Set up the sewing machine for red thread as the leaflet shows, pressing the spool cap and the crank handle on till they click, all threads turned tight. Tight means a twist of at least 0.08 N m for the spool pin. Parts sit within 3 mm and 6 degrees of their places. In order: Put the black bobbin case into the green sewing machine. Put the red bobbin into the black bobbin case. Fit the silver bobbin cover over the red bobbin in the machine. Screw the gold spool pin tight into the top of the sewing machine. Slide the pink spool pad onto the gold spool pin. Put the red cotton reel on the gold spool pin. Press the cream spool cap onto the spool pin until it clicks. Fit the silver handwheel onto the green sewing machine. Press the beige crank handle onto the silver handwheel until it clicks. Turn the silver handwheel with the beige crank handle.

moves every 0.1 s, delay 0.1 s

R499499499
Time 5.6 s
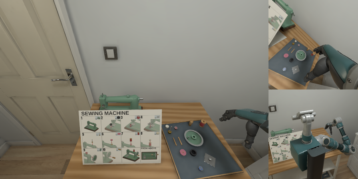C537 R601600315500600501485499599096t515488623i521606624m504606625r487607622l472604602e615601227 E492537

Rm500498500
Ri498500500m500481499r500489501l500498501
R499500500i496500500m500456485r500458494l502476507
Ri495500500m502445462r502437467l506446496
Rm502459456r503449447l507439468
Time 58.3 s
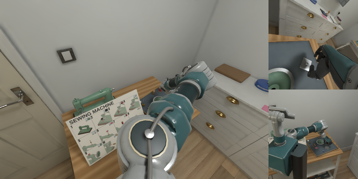C543 R581671392499600501599501488020t517523606i517571608m506544574r490540566l478539560e562566333 E420543

R497507499e498517497
R498502499
hold
hold
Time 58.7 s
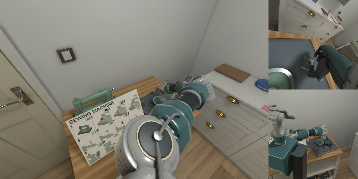C543 R581676392500600500599500488020t517523606i517571608m506544574r490540566l478539560e563574330 E420543

hold
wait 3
R497499499
hold
hold
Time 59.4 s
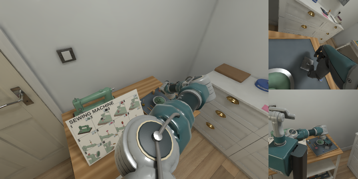C543 R581676392500600500599500488020t517523606i517571608m506544574r490540566l478539560e563574330 E420543

hold
R497505498t500502501i500499500e498513497
R496512498501499499500t500502500i500497499r500500499l501500499e497523495
R496518498i500498500r499500500l501500500e495530493
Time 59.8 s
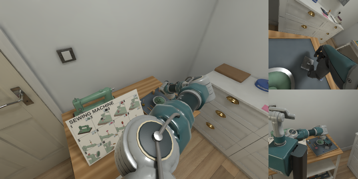C543 R581677392500600500599500488020t517523606i517571608m506544574r490540566l478539560e563575329 E420543

R497519499i500498499e492531494
R498514499t500503499i500496499m500500499r500500499l500500499e492524496
R499508498t500499500i500499500m500500501r501500500l500501500e494515498
Rt500502500i500497500m500500499r500500499l500500499
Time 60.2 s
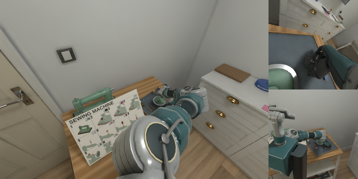C543 R580684391500600500599500489016t517525606i517568607m506544574r490540566l479539559e562586326 E420543

Rt501500501i500501501m500500501r500500501l500500501
Rt500501500i500498500r499500500
Ri500501500r500500501
Ri500501500
R499499499
R500499498e498507498
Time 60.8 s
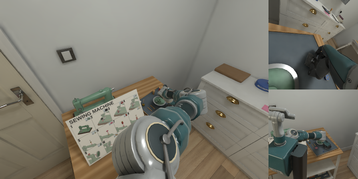C543 R580685391501600501599499489014t517526606i517567607m506544574r490540566l478539560e562587326 E420543

hold
R500499498
hold
R499499499
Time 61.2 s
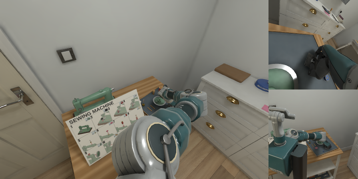C543 R580685391501600501599499489014t517526606i517568608m506544574r490540566l478539560e562588325 E420543

Rt500502500i500497500
Rt500505500i500495500
Rt501504500
Rt501503500i501495500
Ri501495500
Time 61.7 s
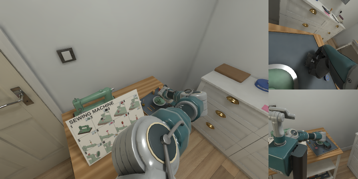C543 R580685391501600501599499489008t517530606i518563608m506544574r490540566l478539560e562588325 E420543

Rt500502500i501495500
Rt499502500i500495500
Rt500503500i500495500
Ri499500500
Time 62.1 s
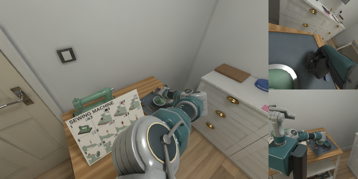C543 R580685391501600501599499489003t517533606i518558608m506544574r490540566l478539560e562588325 E420543

Rt500501499i500498498m500500499r500500499l500500499
Rt501504498i501496497m500500497r500500497l501500497
Rt501506497i502493496
Ri501494497m500500497r500500497l501501497
Rt500507497i501493497m500500497r500500497l501500497
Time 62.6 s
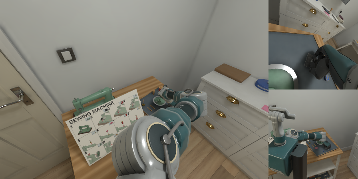C543 R580685391501600501599499489002t518534606i519557607m507544572r490540564l479539557e562588325 E420543

Rm500500497r500500497l501500498
Rm500500497r500500497l500500498
Rm500500497r500500497l500500498
R499498499
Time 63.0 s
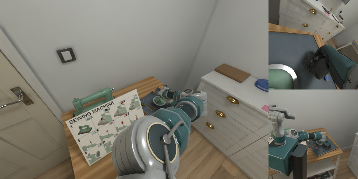C543 R580685391501600501599499489001t517534606i519557608m507544568r490540560l479540554e562588325 E420543

R497489499m500500497r500501497l500501498e502499498
R495478500e507495495
R487468503500499500500e508488498
R477462507500497500500t501506497m500501498r500501499l500501499
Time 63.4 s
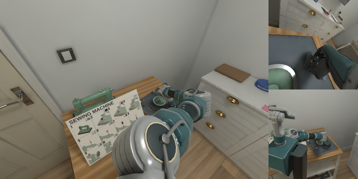C543 R579679391501600501599499489001t517534606i518557608m507544565r490541557l479540552e564587323 E420543

R468459511500496500500
R464460512500497500500
R462462512500497500500r499501499
R461463512500496500500
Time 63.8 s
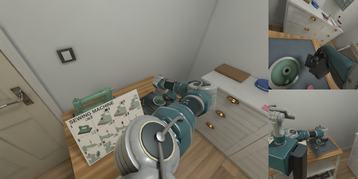C543 R566662396501600501600499494002t518534606i518557608m507545563r490542557l478541551e566578326 E420543

R459465510499496500500e488483517
R457467508499496500500
R455469506500496500500
R454470503500496500500
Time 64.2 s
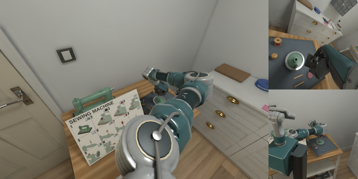C543 R549647401501600501600499500002t518534606i518557608m507545563r490542556l478541551e563571331 E420543

R452472501500495500500
R451474500500495500500
R450476500500496499500e476488519
R450478499500496499500e472483521
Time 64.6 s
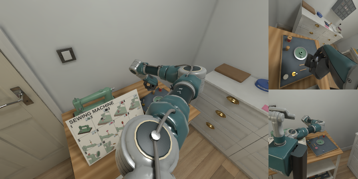C543 R529636401501600501600499507002t518534606i518557608m507545563r490542556l478541551e557567337 E420543

R448481496500495500500e470486520
R448484494500495500500e471491517
R447487493500496500500e467495517
R447489491499496500500e467497515
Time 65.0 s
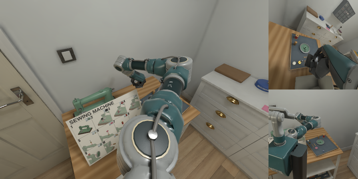C543 R507628400502600501599498514002t518534606i518557608m507545563r490542556l478541551e546561345 E420543

R447491490499495501500e466495514
R448494488500495500500e463494513
R448496485500495500500
R448498483500495500500
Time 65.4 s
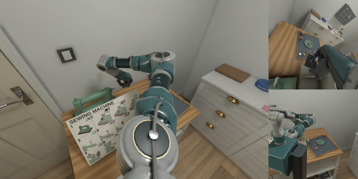C543 R484625395502600501598498520002t518534606i518557608m507545563r490542556l478541551e531560350 E420543

R450502480500495500500
R451505478500495500500
R454508475500495500500
R455511473500495501500
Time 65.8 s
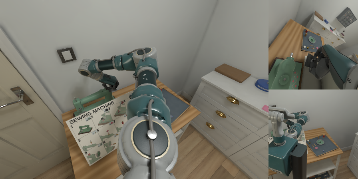C543 R463627387502600501596498528002t518534606i518557608m507545563r490542556l478541551e514557354 E420543

R458515471500495501500e459497500
R460517469500495500500e458498498
R463520468500494500500e459501495
R465522467500494500500e460504493
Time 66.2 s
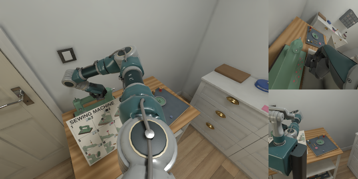C543 R444634375502600502594498535002t518534606i518557608m507545563r490542556l478541551e497556354 E420543

R467525467499495500500
R468528468499495501500
R468532471500495501500
R469535476500496501500
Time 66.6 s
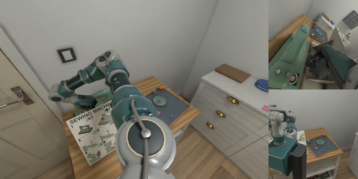C543 R430646362502600501591498542002t518534606i518557608m507545563r490542556l478541551e480559350 E420543

R473540485500497500500
R478544494500497500500
R486541500e474526480
R492533503e481521483
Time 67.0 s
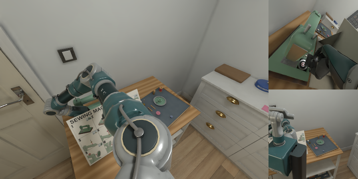C543 R419664357503600501589497546002t518534606i518557608m507545563r490542556l478541551e464569341 E420543

R497521503
R500511501
R501504500
hold
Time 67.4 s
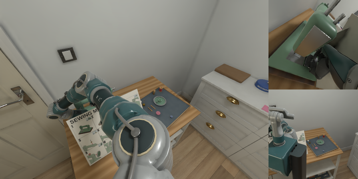C543 R418672358502600501589498546002t518534606i518557608m507545563r490542556l478541551e459575336 E420543

R501499499
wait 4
R503499499
hold
hold
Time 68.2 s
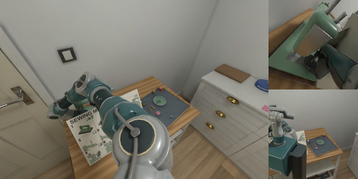C543 R418673358502600501589498546002t518534606i518557608m507545563r490542556l478541551e459575336 E420543

hold
hold
R501501498502499499500
R501503498504498498500
R501505498504498499500
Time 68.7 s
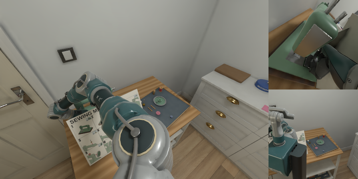C543 R418673358503600502588497547002t518534606i518557608m507545563r490542556l478541551e459576336 E420543

R500505498
R501504498
R501501499
hold
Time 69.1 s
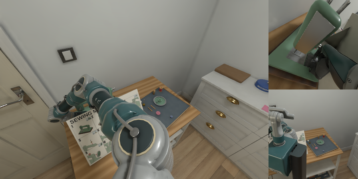C543 R418676358503600506587494548002t518534606i518557608m507545563r490542556l478541551e458577335 E420543

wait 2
R503500501
hold
R502499502
R500500502
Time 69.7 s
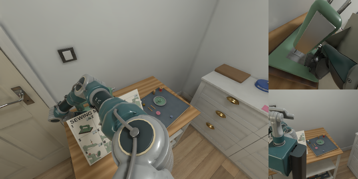C543 R418676358503600505587495548002t518534606i518557608m507545563r490542556l478541551e458577335 E420543

R498500500
R498499498i502492495r500501500
R499499496
R500499495
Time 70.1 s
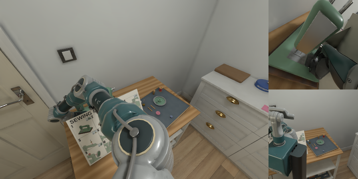C543 R417676358504600505587494548002t518534606i519557608m507545563r490542556l478541551e457578334 E420543

R502499495
R504499496
R505499498
R505500500
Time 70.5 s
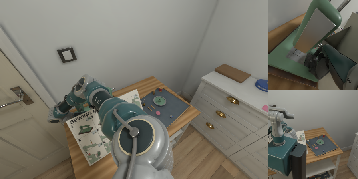C543 R418676357503600505587495548002t518534606i519557608m507545563r490543556l478541551e458577335 E420543

R504500502
R502499502
R500500501
R499500499
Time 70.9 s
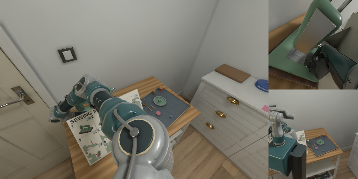C543 R419676358503600505587495548002t518534606i519556608m507545563r490543556l478541551e458577335 E420543

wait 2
Rt500505498i500494497
Rt500502499i500498499
Rt500499500i500501500
Rt500498500
Rt500497501i500502500
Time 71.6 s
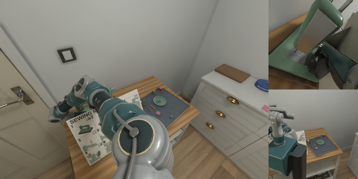C543 R418676358503600505587494548003t518533606i519558608m507545563r490543556l478541551e458578335 E420543

Rt500497501i500502500
Rt500495500i500506500m500500501r500500501l500500501
Rt500493501i499507500m500499505r500499502l500500503
Rt500493501m500498507r500498506l500499503
Rt500495500i499503500m500499507r500499504l501498505
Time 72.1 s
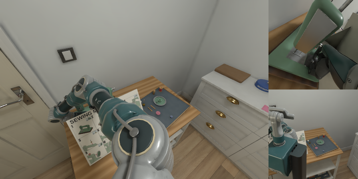C543 R418676358503600505587494548011t517528606i519563608m507544565r490542557l478541552e458578335 E420543

Ri499501500m500500506l500499503
Rr500498503l500500503
Rt499499500r500498503l500500502
Rt499500500m500500501r500499503
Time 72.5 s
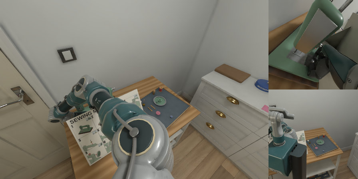C543 R418676358503600505587494548016t517524606i517566608m507543573r490541562l478540557e458578335 E420543

Rr500500502l501500501
R501498499t500501501l501500501
R502491499t500501500r500501501
R502482498t500502500
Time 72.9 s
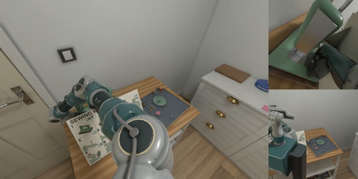C543 R418676358503600505587494548016t517524606i517566608m507543574r490539565l479540558e458578335 E420543

R503470496t500503500l500499501
R505461493
R505461492
R505468493e507481508
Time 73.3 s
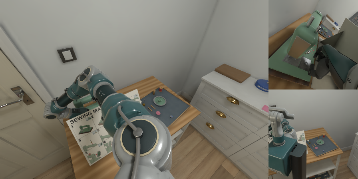C543 R419662356503600506587495548013t517527606i517566608m507543574r490540566l478539560e462571340 E420543

R503478494e503486504
R502487496e501495502
R502494498
hold
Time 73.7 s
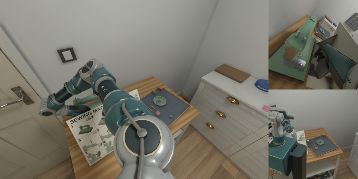C543 R420655354503600506587494548013t517527607i517566608m507543574r490540566l478539560e465564343 E420543

hold
hold
B499499500
B495495499
B488488499
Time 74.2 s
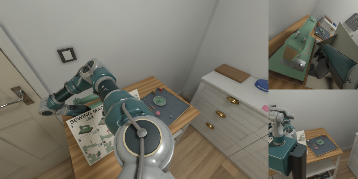C543 R420654354503600505587494548013t517527607i517566608m507543574r490540566l478539560e466564343 E420543

B481481498
B475474498
B470469497
B465464497
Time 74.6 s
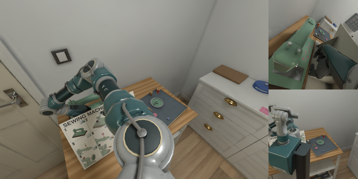C543 R421654355503600506587494548013t517527607i517566608m507543574r490540566l478539560e467564344 E420543

B461460496
B457456496
B455454496
B453452496
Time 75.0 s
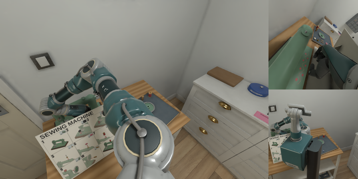C543 R421654355503600505587494548013t517527607i517566608m507543574r490540566l478539560e466564343 E420543

B453452496
B453452496
B455454496
B457456496
